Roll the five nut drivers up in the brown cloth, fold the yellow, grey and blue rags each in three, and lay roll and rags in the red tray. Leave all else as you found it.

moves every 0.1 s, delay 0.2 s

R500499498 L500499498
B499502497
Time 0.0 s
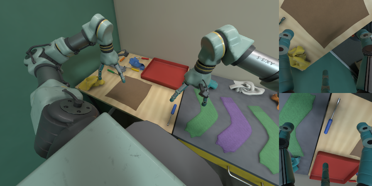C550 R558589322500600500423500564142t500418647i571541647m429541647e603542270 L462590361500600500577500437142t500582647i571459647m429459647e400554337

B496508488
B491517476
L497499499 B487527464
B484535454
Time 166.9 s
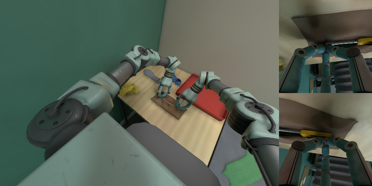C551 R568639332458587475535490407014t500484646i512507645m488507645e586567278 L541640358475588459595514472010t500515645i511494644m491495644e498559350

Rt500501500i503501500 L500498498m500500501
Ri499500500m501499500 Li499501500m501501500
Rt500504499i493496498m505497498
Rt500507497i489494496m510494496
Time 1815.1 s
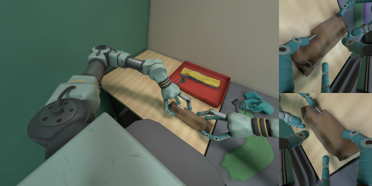C550 R574604293443571541558570458082t500451647i543525646m458525646e632553203 L550604312557571458557430457083t500549647i543475647m458475646e450558358

hold
R500496497500499498500t500504499i496498500m503497500 L496497501501501501500t500496500i497502500m503503500
R501493495499499496500t500512499i490494500m510494500 L493494502503502502500t500488500i490506500m510507500
R502491493498498494500t500512500i490494500m510494500 L490492504506504503500t500488500i490506500m510506500
R502492492497498492500t500512500i490494500m510494500 L488491504508506504500t500488500i490506500m510506500
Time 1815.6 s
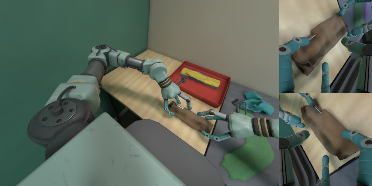C550 R574603292444572541559570459079t500453646i541524646m459524646e632553203 L550604312556572458557430457079t500547647i541476647m459476646e450558358

R502493492498498491500t500511500i490494500m510494500 L487492505508507505500t500488500i489506500m510506500
R502493492498498490500t500512500i490494500m510494500 L487492504508507505500t500488500i489506500m510506500
R502493492497497490500t500501500i499499500m501499500 L487492504509507505500t500494500i494504500m509505500
R502492492497497490500t500508498i490494497m510494497 L487492504509508505500t500496500i495503500m504502500
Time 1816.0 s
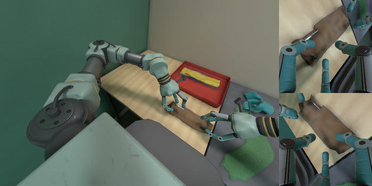C550 R575601290450578538566563458049t500469646i529517646m471516647e632548203 L545601314549578461557437447049t500531647i529483647m471484647e449553358

R502493491497497491500t500503500i497499500m503498500 L487493504509508505500t500497499i497502499m502501499
R501495491497497491500i497498500m504498500 L488495503508507505500t500493498i492505497m506503498
R501498491497497492500t500503499i495497499m505497499 L489497502507505505500t500499500i499501500m501501500
R501499492497497493500t500513495i483490492m517490492 L490500501506505504500t500502501m500500501
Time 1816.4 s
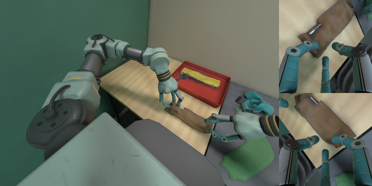C550 R577599287459585533574553459034t500476646i522513646m478512646e632542204 L541599316541585466555447435035t500524646i522487647m477487646e450547358

R501501492497497494500t500502499i497498499m503498499 L490502500506504504500
R501502492498497494500t500496502i505503502m495503502 L491503499506504504500
R500504492498497494500i510506505m490506505 L491503499506503504500
R500503492498497494500 L492503499505503504500
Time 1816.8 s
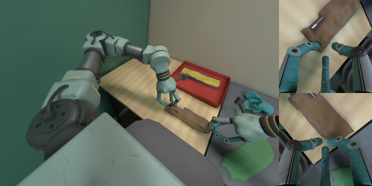C550 R577599284465589529580544460016t500482644i514508643m487507643e631539205 L537600317534589470553455428033t500525647i521488647m479488647e450543358

R500502493497497495500i502501501 L493502499504503503500
R500501495498497496500 L495501499503502502500
L496500499502501501500
R499500498 L498500499
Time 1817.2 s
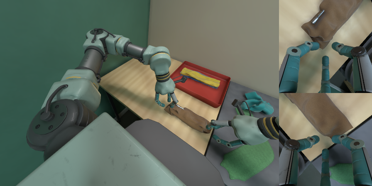C550 R578601281470592525584538462033t500476646i522512646m479512647e631537206 L534601317530592475552462423034t500525647i522488647m478488647e452541358

hold
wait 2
R500499501499500499500t500508500i493496500m508496500 L501499500502504500500t500498499i498501499m501501499
R501498502499500498500t500512500i490494500m511494500 L503498500503508500500t500491497i490506496m510506496
R502498504498500497500t500512500i490494500m511494500 L506497501505513501500t500496500i497502500m503502500e515488500
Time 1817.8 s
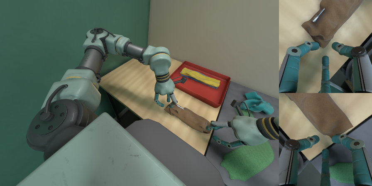C550 R578601281471593524585537462033t500475646i522512646m479512647e631536207 L534601317529593476552463423034t500525647i522488647m478488647e452541358

R503498505497500496500t500504499i495497498m505497498 L508497502507515501500t500494498i492504497m508504497e520487499
R504498506496500495500t500512494i484491491m516491490 L510497502508518501500t500486493i482510490m518510490
R504499506496500495500t500503499i497498499m504498498 L511498502509519501500t500498499i497501499m503501499
R504498506496501495500t500510496i489494494m512493494 L511497502509520500500t500494498i493504497m507504497
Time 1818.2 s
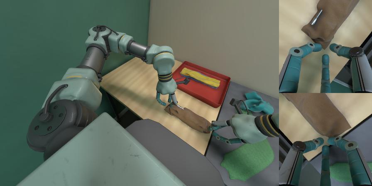C550 R579601282474594522586533462010t500487646i512507646m489507647e630535210 L536601318525594477541468415022t500519646i516491645m484491645e456538358

R503498506496500495500t500509495i489494493m512493493 L510497503509521500500t500509505i511494506m490494506
R503498507496500495500t500497502i502502503m497502503 L510497502508521501500i509495505m491495505
R503499507496500495500t500498501i501501501m499501501e494489518 L511497502508521501500
R504499507496500495500t500499501 L511498502508520501500
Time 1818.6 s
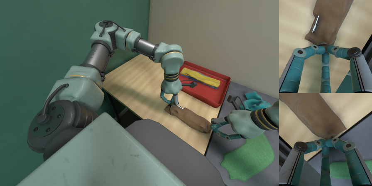C550 R581601284480596517588526460000t500492644i507503643m495503644e629532215 L539601319519596482519478404005t500513643i508495642m492495642e464534357

R504500507496500495500t500499501i501501501m497501501 L511499502508520501500
R504502507496500495500 L511501502507521502500
R504503507496500495500 L512502502506521503500
R504503507497500495500m499501501 L512503501506521503500
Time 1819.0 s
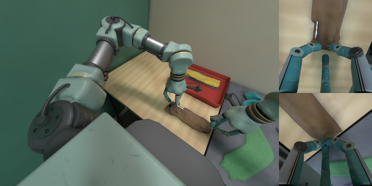C550 R582602287485598512589518459002t500490646i508504645m493504645e627528221 L543601320514598487494488401023t500520646i517490647m483490647e472530356

R503503507497500495500 L512502501506521503500
R503503507496500495500 L512503501506521503500
R503504507496500495500 L512502501505521503500
R504504508496500495500 L512503501505521503500
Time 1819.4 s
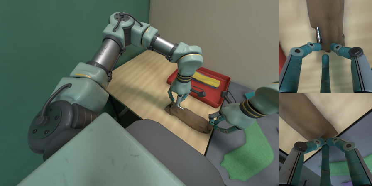C550 R584603290491599507590511458006t500489647i509505646m490505647e624527227 L548602321507599492468494405023t500520646i517490647m483490647e480527353

R504504507497500495500 L511503501505520503500
R503504505497500496500 L509504501505516502500
R501504503498500497500 L506505501503512502500
R500505502 L503505500502507501500
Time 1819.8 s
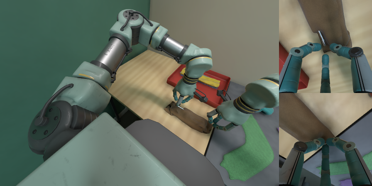C550 R586605292497600502591503458006t500489647i509505646m490506647e622526233 L552603322502600497445498417023t500520646i517490647m483490647e489525350

R499505501 L501506499
R500506500 L500507499
R499505499 L499507499
R499505499 L499506500
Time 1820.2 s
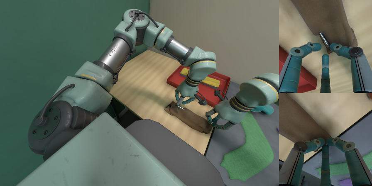C550 R586607293500600500591500458006t500489647i509505646m490506647e620526236 L554606322500600500435500424023t500520646i517490647m483490647e492525349

R499504499 L499505500
hold
hold
hold
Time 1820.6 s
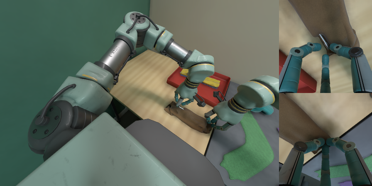C550 R586609293500600500591500458006t500489647i509505646m490506647e621527236 L554608322500600500435500424023t500520646i517490647m483490647e493527349

R499500499 L499500499
R499502499 L499503499
R499504499 L499505499
R500505500 L500505498
R500505500 L500506498t500502501
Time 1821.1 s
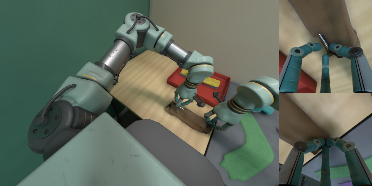C550 R586610293500600500591500458006t500489647i509505646m490506647e621528236 L554609322500600500435500424023t500519646i517490647m483490647e493527349

R500505500 L499505498
R499504499 L499505499t500502501
R499503499 L499504499
hold
